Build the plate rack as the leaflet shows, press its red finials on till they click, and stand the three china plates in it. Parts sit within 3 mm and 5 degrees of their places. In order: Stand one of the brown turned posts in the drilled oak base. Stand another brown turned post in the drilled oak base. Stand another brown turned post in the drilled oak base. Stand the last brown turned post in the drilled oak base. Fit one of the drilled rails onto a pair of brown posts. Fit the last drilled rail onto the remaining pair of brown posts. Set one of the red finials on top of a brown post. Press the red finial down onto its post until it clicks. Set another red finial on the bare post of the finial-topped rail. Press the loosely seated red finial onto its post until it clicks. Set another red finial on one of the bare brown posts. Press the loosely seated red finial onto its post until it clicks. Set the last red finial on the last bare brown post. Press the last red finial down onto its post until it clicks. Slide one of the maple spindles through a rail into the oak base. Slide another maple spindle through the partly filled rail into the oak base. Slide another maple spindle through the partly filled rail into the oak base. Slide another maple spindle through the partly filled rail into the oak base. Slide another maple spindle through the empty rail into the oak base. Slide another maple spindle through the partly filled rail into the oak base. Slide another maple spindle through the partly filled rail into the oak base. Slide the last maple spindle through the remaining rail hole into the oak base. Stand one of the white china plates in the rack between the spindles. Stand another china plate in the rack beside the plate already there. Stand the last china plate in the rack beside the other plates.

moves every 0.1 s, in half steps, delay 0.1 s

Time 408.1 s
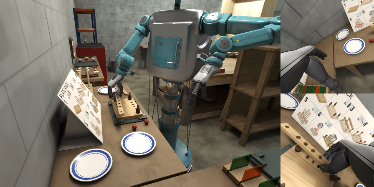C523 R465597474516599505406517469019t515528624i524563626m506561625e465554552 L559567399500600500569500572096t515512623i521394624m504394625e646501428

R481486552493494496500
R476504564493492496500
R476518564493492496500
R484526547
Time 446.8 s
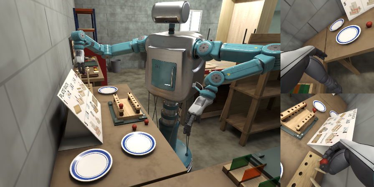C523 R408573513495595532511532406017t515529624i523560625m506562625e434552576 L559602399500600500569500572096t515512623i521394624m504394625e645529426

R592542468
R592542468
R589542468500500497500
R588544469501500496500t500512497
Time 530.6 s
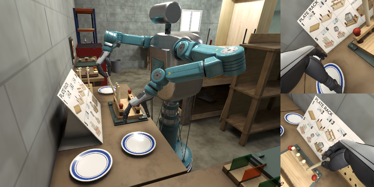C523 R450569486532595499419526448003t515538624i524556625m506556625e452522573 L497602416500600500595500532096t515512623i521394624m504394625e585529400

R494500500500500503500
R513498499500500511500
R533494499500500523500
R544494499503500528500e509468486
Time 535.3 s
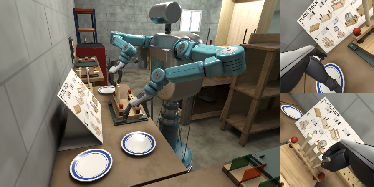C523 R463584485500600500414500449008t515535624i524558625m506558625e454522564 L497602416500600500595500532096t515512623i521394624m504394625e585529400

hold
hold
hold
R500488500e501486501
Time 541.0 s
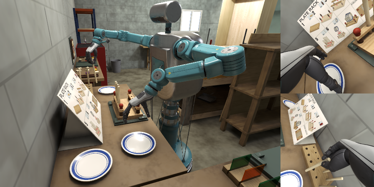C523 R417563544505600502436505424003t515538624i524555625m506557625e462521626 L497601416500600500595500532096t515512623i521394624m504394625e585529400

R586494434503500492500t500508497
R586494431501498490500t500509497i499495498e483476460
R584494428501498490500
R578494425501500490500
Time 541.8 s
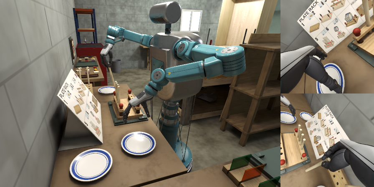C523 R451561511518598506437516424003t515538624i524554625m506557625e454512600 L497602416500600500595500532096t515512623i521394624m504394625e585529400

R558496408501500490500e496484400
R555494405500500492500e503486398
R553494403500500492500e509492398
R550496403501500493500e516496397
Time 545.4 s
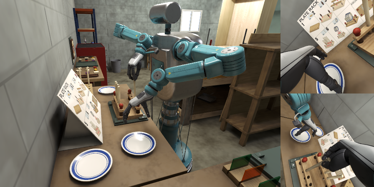C523 R492569470499600500436499423003t515538624i524555625m506557625e465509548 L497601416500600500595500532096t515512623i521394624m504394625e585529400

R510506501499500504500e501512493
R507508501e500518492
R503510500e497520494
R500512500e497516497
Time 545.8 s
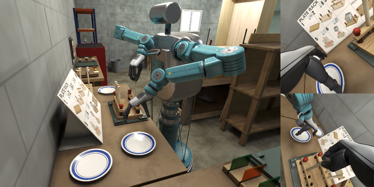C523 R494570470497600499436497424003t515538624i524555625m506557625e465513546 L497602416500600500595500532096t515512623i521394624m504394625e585529400

R499512501e497518497
R501512501e496520499
R500512500e496520499
R500512500e499520496
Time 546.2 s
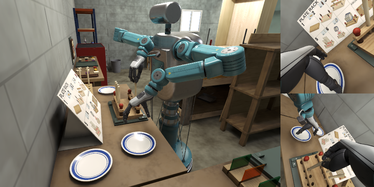C523 R494573470497600499436497423003t515538624i524555625m506557625e464517546 L497601416500600500595500532096t515512623i521394624m504394625e585529400

R500512500e497520497
R500512500
R499510501
R500512500
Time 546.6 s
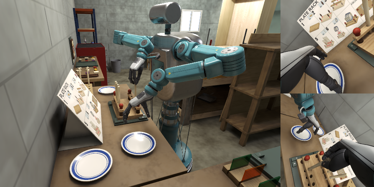C523 R494575470497600499436497423003t515538624i524555625m506557625e464520546 L497602416500600500595500532096t515512623i521394624m504394625e585529400

R500512500
R500512500e499516499
R500510500e497522500
R500510500e499522499
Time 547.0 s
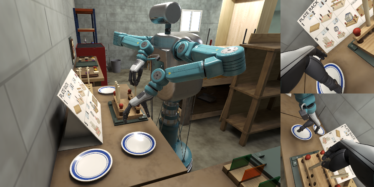C523 R494578470497600499436497423003t515538624i524555625m506557625e463523546 L497601416500600500595500532096t515512623i521394624m504394625e585529400

R500512500e499520499
R500512500e499520499
R500510500e500520497
R500510500e499518501
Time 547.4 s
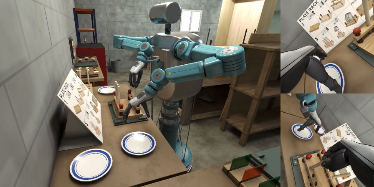C523 R494580470497600499436497424003t515538624i524555625m506557625e463527545 L497602416500600500595500532096t515512623i521394624m504394625e585529400

R500512500e500518500
R500512500e500518500
R500512500e499520501
R500510500e500514500
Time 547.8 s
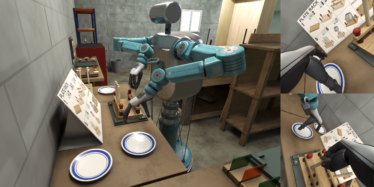C523 R494583470497600499436497423003t515538624i524555625m506557625e463532546 L497601416500600500595500532096t515512623i521394624m504394625e585529400

Re500508500
hold
R500500500
hold
hold
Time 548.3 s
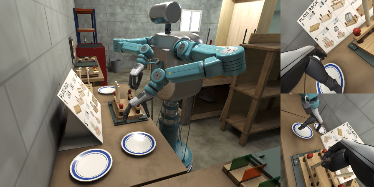C523 R494583470497600499436497423003t515538624i524555625m506557625e463532546 L497601416500600500595500532096t515512623i521394624m504394625e585529400

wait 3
Rt500505499i500498500m500496499
Rt500501500i500499500m500499500
Rt500499500i500501500m500501500
Rt500499500i500502500m500502500
Rt500498500i500503500m500502500
Rt500498500i500503500m500503500
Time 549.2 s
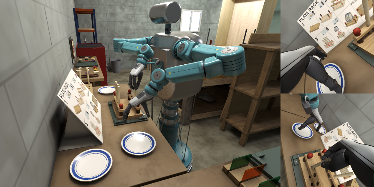C523 R494583470497600499436497423007t515536624i524556625m507559625e463532545 L497601416500600500595500532096t515512623i521394624m504394625e585529400

Rt500494500i500507500m500506500
Rm500504500
hold
hold
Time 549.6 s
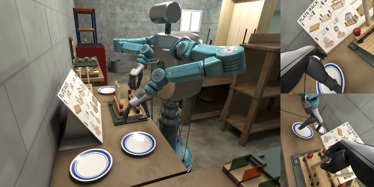C523 R494583470497600499436497423018t515531624i524563625m507564625e463532545 L497601416500600500595500532096t515512623i521394624m504394625e585529400

R500488500
R500462500
R496444504t501497500i500503500m500502500
R484438513e491460517
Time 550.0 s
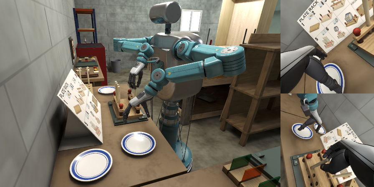C523 R494578470497600499436497423019t515530624i524564625m507564625e462529546 L497601416500600500595500532096t515512623i521394624m504394625e585529400

R463446525e483446537
R439460544500502500500t500499500e469452568
R422478558e463478585
R414490563501502499500e464498592
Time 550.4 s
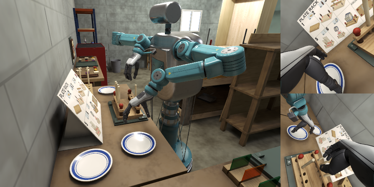C523 R484568478497600499435497424024t515527624i524567625m507566625e457520559 L497601416500600500595500532096t515512623i521394624m504394625e585529400

R412498565e469510596
R414500563501502499500e474522596
R412500565
R412502565500504500500
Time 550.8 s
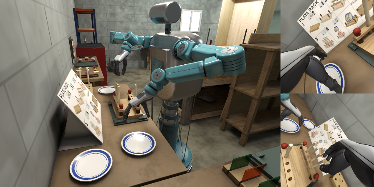C523 R465567492498600499434498425024t515527624i524567625m507566625e451524580 L497601416500600500595500532096t515512623i521394624m504394625e585529400

R412502565500504500500
R414500563
R412500565501504499500
R412500565
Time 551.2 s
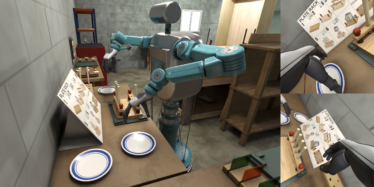C523 R446567506498600499433498426024t515527624i524567625m507566625e451527598 L497601416500600500595500532096t515512623i521394624m504394625e585529400

R412500565e513502561
R412502565500502500500e514500554
R412500565500504500500
R414500563500504500500
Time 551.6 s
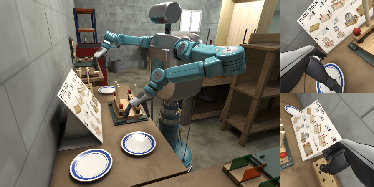C523 R427567520499600500431499428024t515527624i524567625m507566625e454528611 L497601416500600500595500532096t515512623i521394624m504394625e585529400

R414500563500504500500
R412500565
R412502565500502500500
R412502565500502500500
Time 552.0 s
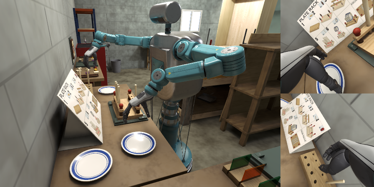C523 R408567534499600500430499429024t515527624i524567625m507566625e456530617 L497601416500600500595500532096t515512623i521394624m504394625e585529400

R412504565501504501500
R414506563e497498494
R421518559500502500500
R433532549
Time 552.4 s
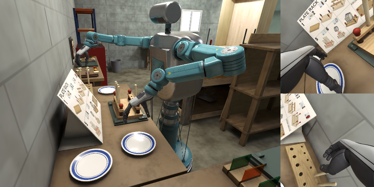C523 R389569548500600500428500430024t515527624i524567625m507566625e456531616 L497601416500600500595500532096t515512623i521394624m504394625e585529400

R453548532
R477556517501502501500
R494556506
R500548500
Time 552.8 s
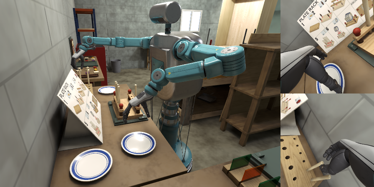C523 R381579554500600500428500431024t515527624i524567625m507566625e455536614 L497601416500600500595500532096t515512623i521394624m504394625e585529400

R501532499
R501516499
hold
R500500500
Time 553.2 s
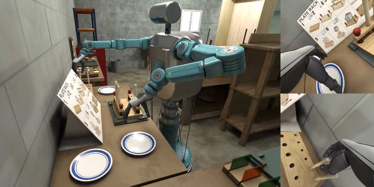C523 R381585554500600500428500431024t515527624i524567625m507566625e456538614 L497601416500600500595500532096t515512623i521394624m504394625e585529400

hold
Rt500505500i500495500m500495500
hold
Rt500505500i500495500m500495500
Rt500504500i500495500m500495500
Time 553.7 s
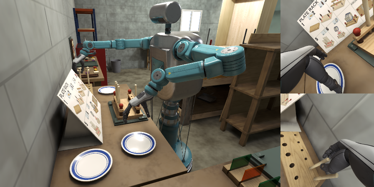C523 R381585554500600500428500431015t515532624i524562625m507561625e456538614 L497601416500600500595500532096t515512623i521394624m504394625e585529400

Rt500504500i500495500m500495500
Rt500504500i500495500m500495500
Rt500504500i500494500m500495500
Rt499500500i500494500m500495500
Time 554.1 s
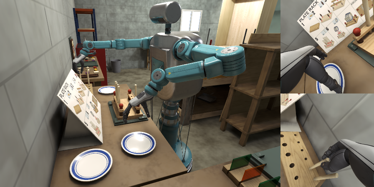C523 R381585554500600500428500431006t516535625i524556626m507556626e456538614 L497601416500600500595500532096t515512623i521394624m504394625e585529400

Rt500503499i499498499m500499499
Rt500508497i499498498m500498498
Rt501513496i498498498m499497498
Ri499496498m499496498
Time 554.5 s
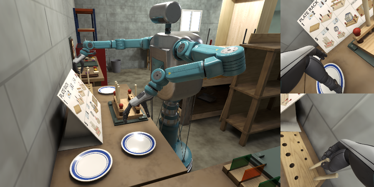C523 R381585554500600500428500431004t515537624i524556625m507555625e455538614 L497601416500600500595500532096t515512623i521394624m504394625e585529400

R500490500t501510497i499495498
R500472500i499494498m500495498
R500450500
R501430499
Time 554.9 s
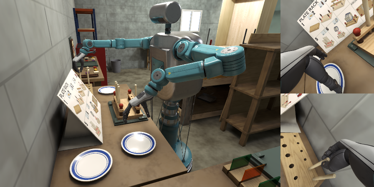C523 R381579554500600500428500431003t516538624i524556625m506555625e455536614 L497601416500600500595500532096t515512623i521394624m504394625e585529400

R513426493501500499500e500464500
R537436480501500496500e503462508
R561452468500500494500
R581470459501500493500
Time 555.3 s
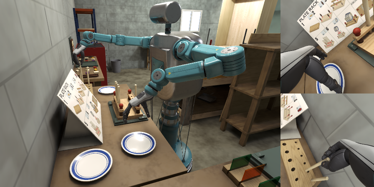C523 R389566550502600501428502431003t516538624i524556625m506555625e456529616 L497602416500600500595500532096t515512623i521394624m504394625e585529400

R592482454501500493500
R595490451501500493500
R595494451500500492500
R595496448501500490500
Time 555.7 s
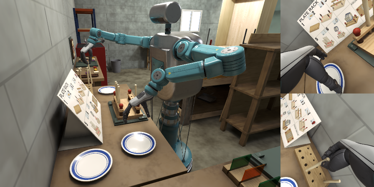C523 R409563540506600502428506431003t516538624i524556625m506555625e457527619 L497601416500600500595500532096t515512623i521394624m504394625e585529400

R595496445501500490500e494484483
R591494441501498490500
R588494438501498490500
R585494432500500489500
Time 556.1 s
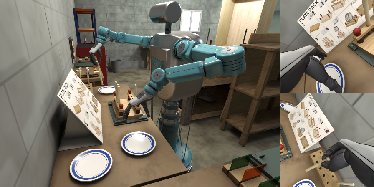C523 R429562527513599503428511431003t516538624i524556625m506555625e455524613 L497601416500600500595500532096t515512623i521394624m504394625e585529400

R581494428500500489500
R578496425501500490500e485482431
R574496421501500490500e487478422
R570494417501500490500
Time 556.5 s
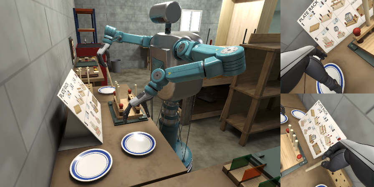C523 R447561511520598504429517431003t516538624i524556625m506555625e452521599 L497602416500600500595500532096t515512623i521394624m504394625e585529400

R567494414501500490500
R565496412500500492500
R564496411501500493500
R562498412500500494500
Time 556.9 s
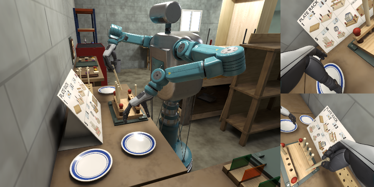C523 R461560492527596505431523432003t516538624i524556625m506555625e452519578 L497601416500600500595500532096t515512623i521394624m504394625e585529400

R560506415500500494500
R553520422500500494500e521502419
R543532441499500496500e519506439
R524538468
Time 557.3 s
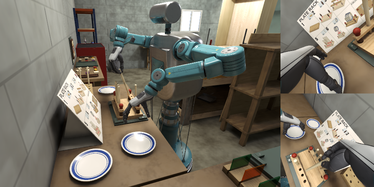C523 R473563476530595506431526432003t516538624i524556625m506555625e456519561 L497602416500600500595500532096t515512623i521394624m504394625e585529400

R509530489499500499500
R501516499
hold
R500500500
